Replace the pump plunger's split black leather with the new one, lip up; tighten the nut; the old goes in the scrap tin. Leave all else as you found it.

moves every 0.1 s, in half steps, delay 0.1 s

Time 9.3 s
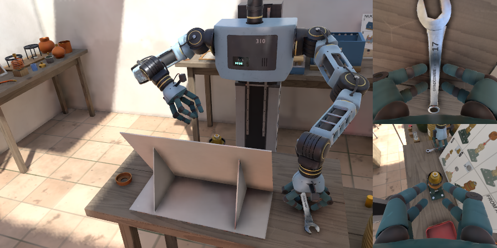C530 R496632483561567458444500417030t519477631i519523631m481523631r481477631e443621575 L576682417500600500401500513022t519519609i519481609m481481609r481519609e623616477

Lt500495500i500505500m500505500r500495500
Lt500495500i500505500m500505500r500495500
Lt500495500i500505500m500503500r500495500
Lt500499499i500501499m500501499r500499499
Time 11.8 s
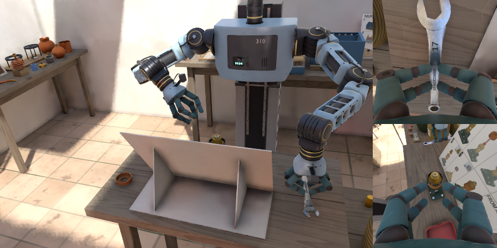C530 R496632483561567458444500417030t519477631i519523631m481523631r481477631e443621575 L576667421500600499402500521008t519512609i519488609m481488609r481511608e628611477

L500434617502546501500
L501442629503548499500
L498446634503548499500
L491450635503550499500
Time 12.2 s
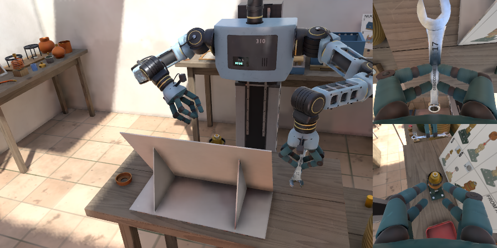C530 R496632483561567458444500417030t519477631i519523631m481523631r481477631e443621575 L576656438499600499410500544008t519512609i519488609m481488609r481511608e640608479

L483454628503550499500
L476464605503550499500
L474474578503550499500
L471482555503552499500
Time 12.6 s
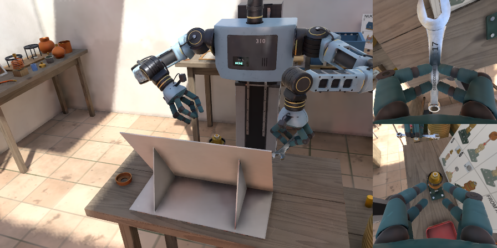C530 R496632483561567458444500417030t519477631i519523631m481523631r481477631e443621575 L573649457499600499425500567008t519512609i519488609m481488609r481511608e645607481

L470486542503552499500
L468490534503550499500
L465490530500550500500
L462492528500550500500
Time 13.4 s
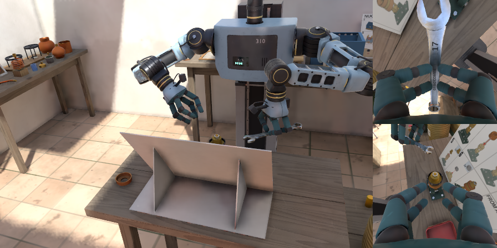C530 R496632483561567458444500417030t519477631i519523631m481523631r481477631e443621575 L561646467499600500472500596008t519512609i519488609m481488609r481511608e637606478

L464496518500548500500
L459498517499544502500
L456500515499538502500
L451504512499526502500
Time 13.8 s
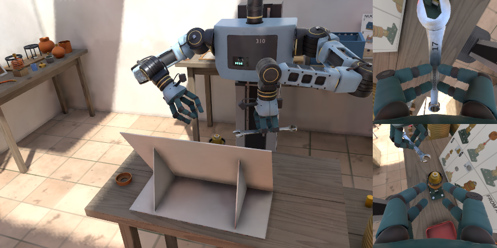C530 R496632483561567458444500417030t519477631i519523631m481523631r481477631e443621575 L555646470499600500498500600008t519512609i519488609m481488609r481511608e631606476

L451508508
L456508504
L467508501
hold
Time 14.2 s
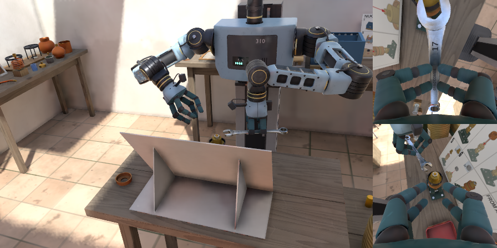C530 R496632483561567458444500417030t519477631i519523631m481523631r481477631e443621575 L547648470499600500506500600008t519512609i519488609m481488609r481511608e623607475

L493502500
hold
Lt500492494i500512491m500510494r500491494
hold
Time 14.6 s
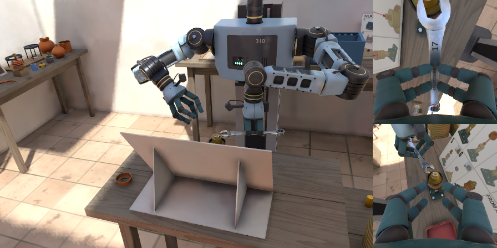C530 R496632483561567458444500417030t519477631i519523631m481523631r481477631e443621575 L545648470499600500507500600008t519512609i519488609m481488609r481511608e621607475

hold
L494500499500502500500
L487500494
L483500494
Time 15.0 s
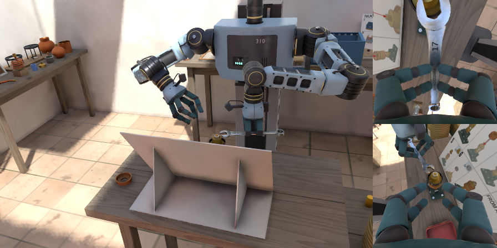C530 R496632483561567458444500417030t519477631i519523631m481523631r481477631e443621575 L545648470499600500507500600008t519512609i519488609m481488609r481511609e621607475

L484498495500502500500
L485498498
L487498499
L491498499
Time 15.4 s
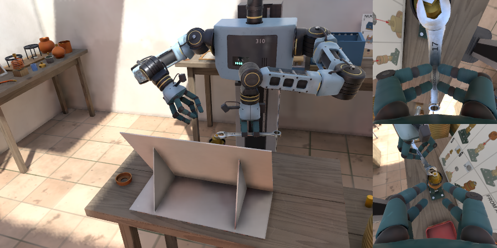C530 R496632483561567458444500417030t519477631i519523631m481523631r481477631e443621575 L542649469499600500508500600008t519512609i519488609m481488609r481511609e618607475

hold
hold
hold
L497498501
L493498500
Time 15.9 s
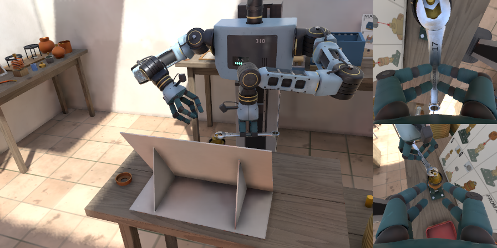C530 R496632483561567458444500417030t519477631i519523631m481523631r481477631e443621575 L541648469499600500508500600008t519512609i519488609m481488609r481511609e617606475

L489498498
L488498500
hold
L497498501
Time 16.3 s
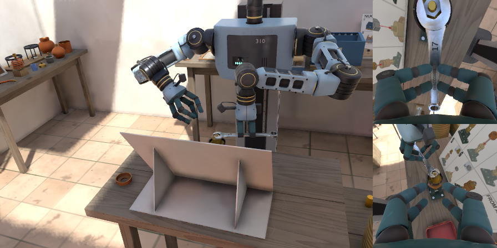C530 R496632483561567458444500417030t519477631i519523631m481523631r481477631e443621575 L539648468499600500508500600008t519512609i519488609m481488609r481511609e615606475

hold
hold
L502498508499492502500
L501498514499484502500
L502498524500472500500
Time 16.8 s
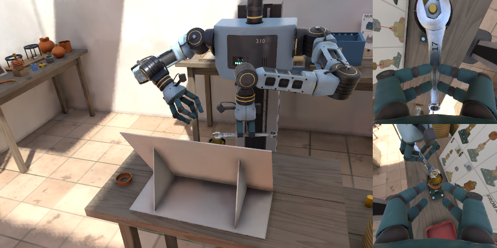C530 R496632483561567458444500417030t519477631i519523631m481523631r481477631e443621575 L539648469499600500506500600008t519512609i519488609m481488609r481511609e614606475

L499498532500462500500
L496498537500456500500
L495498539500452500500
L492498540500452500500e488494500
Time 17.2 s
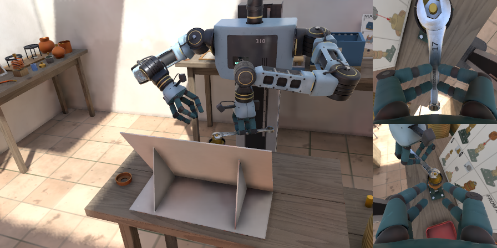C530 R496632483561567458444500417030t519477631i519523631m481523631r481477631e443621575 L538648473499600499486500599008t519512609i519488609m481488609r481511609e614607475

L488498539500452500500e489486498
L486498538500452500500e485482498
L484498537502452501500
L483498536502452501500
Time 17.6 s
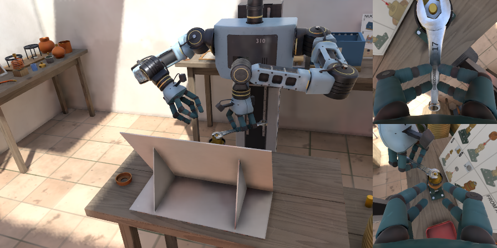C530 R496632483561567458444500417030t519477631i519523631m481523631r481477631e443621575 L536648479499600499461501592008t519512609i519488609m481488609r481511609e612606475

L479498534502452501500
L479498531500452500500
L477498530500452500500
L473498528500452500500
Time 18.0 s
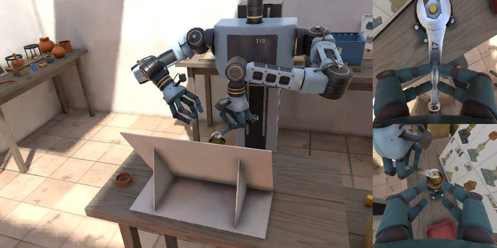C530 R496632483561567458444500417030t519477631i519523631m481523631r481477631e443621575 L533648485499600499438500578008t519512609i519488609m481488609r481511609e609606475

L472498527500452500500
L471498525500452500500e466494505
L469500524500452500500e469486505
L469498521500452500500e466482505
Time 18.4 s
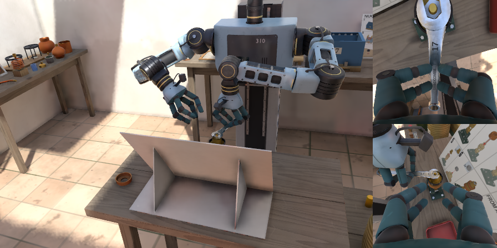C530 R496632483561567458444500417030t519477631i519523631m481523631r481477631e443621575 L528648489500600499419500559008t519512609i519488609m481488609r481511609e603606476

L466498517499452502500
L466498514501452503500m500510492
L467498513501452503500
L466498510500452500500
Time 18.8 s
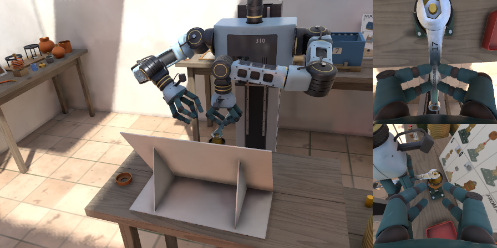C530 R496632483561567458444500417030t519477631i519523631m481523631r481477631e443621575 L523648492500600499407500535008t519512609i519488609m481488609r481511609e598604477

L467498508500454500500
L476498504500468500500
hold
hold
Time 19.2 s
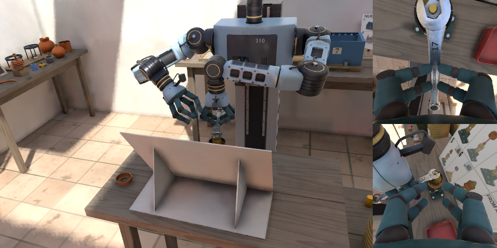C530 R496632483561567458444500417030t519477631i519523631m481523631r481477631e443621575 L518648493500600499401500514008t519512609i519488609m481488609r481511609e592604479

hold
L502500501
hold
R499500502500502500500t500497500i500503500m500503500r500497500
R488504509503512502500 L500498507
R473510514506524506500i500503500r500497500 L501498514
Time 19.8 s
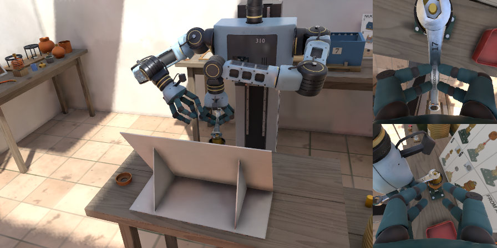C530 R496632483561567458444500417031t519476631i519523631m481523631r481477631e443621575 L517648493500600499401500512008t519512609i519488609m481488609r481511609e592604479

R463514519509534508500 L499498525
R456518522509540508500 L499498537500500500500
R454518526511542509500 L508492552
R455518524511542509500 L526486558
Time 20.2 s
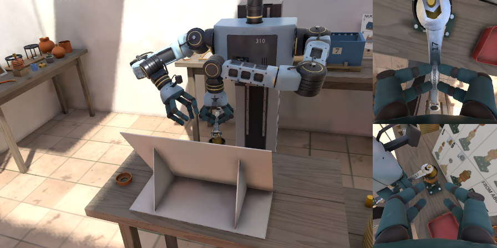C530 R491634485552571452431502427036t519474631i519526631m481526631r481474631e441616582 L517648495500600499401500512008t519512609i519488609m481488609r481511609e591604480

R454518521511540509500 L561488527e547484480
R455518520511540509500 L594492487e587480468
R455518520511542509500 L620498453
R456518522511542509500 L630500436503500499500
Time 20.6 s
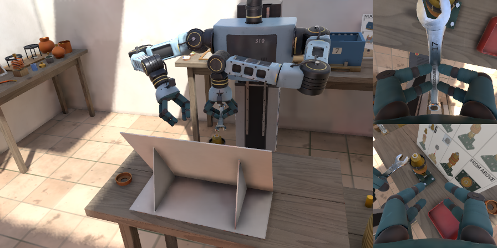C530 R482637488537576446417502445036t519474631i519526631m481526631r481474631e439609589 L523647500499600498401500512008t519512609i519488609m481488609r481511609e596602478

R453518523511542509500 L631502430
R456518522511540509500 L632502428
R468512518509528505500 L632502425
R484506511505516503500 L633502426
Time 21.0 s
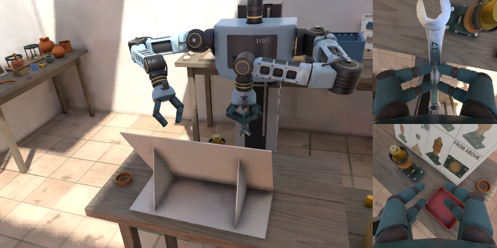C530 R474640491521580444406501466036t519474631i519526631m481526631r481474631e438600594 L544647490499600499401499512007t519512609i519488609m481488609r481511609e618602474

L633504426
L633504426501500498500
L632504425
L630504424
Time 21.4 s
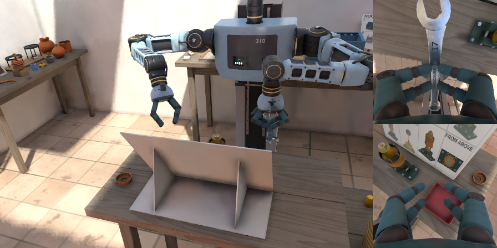C530 R472641492516582445404500472036t519474631i519526631m481526631r481474631e438598595 L564648478499600499401499512007t519512609i519488609m481488609r481511609e641602478

L623506416
L606512405
L572520389
L532530377t500493495
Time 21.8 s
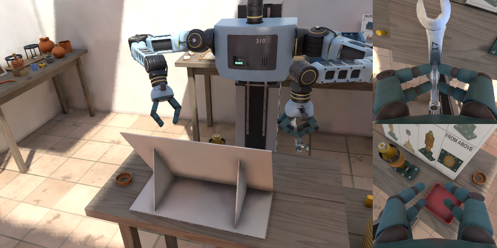C530 R472641492516582445404500472036t519474631i519526631m481526631r481474631e438598595 L583649465499600500401499512007t519512609i519488609m481488609r481511609e657600487

L495538369
L473542367
R499500502 L461544367e405512452
L456546368
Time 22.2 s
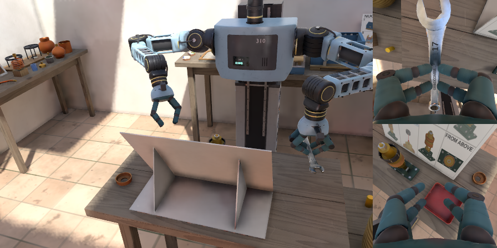C530 R472641492516582445404500472036t519474631i519526631m481526631r481474631e438598595 L586655445500600501401499512008t519512609i519488609m481488609r481511609e651602483

L456556375
L461572390
L471586417
L481594446
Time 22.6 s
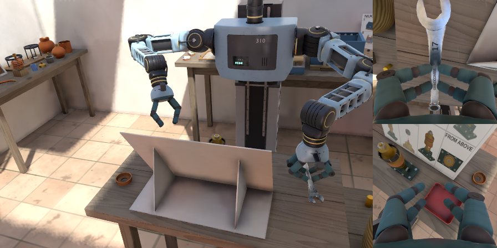C530 R472641492516582445404500472036t519474631i519526631m481526631r481474631e438598595 L579664424500600502401500512008t519512609i519488609m481488609r481511609e634605477

L490582473
L497564489
L499544497
L500532500497502501500
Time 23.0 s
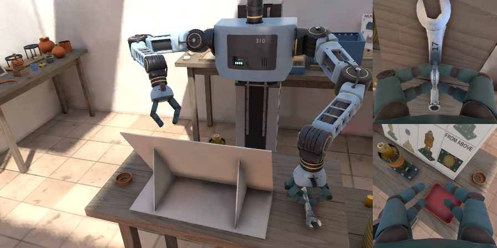C530 R472641492516582445404500472036t519474631i519526631m481526631r481474631e438597595 L577677417500600501401500512008t519512609i519488609m481488609r481511609e624610476

hold
hold
L501502503
hold
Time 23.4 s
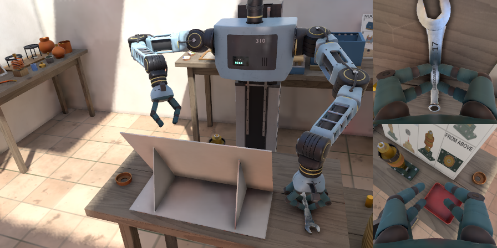C530 R472641492516582445404500472036t519474631i519526631m481526631r481474631e438597595 L576681417500600500401500513008t519512609i519488609m481488609r481512609e623611476

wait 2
Lt500496498i500506496m500505496r500495497
Lt500500501i500500501m500500501r500500501
Lt500502500i500498500m500498500r500502500
Lt500505500i500495500m500495500r500505500
Lt500509500i500491500m500490500r500510500
L502500501t500507500
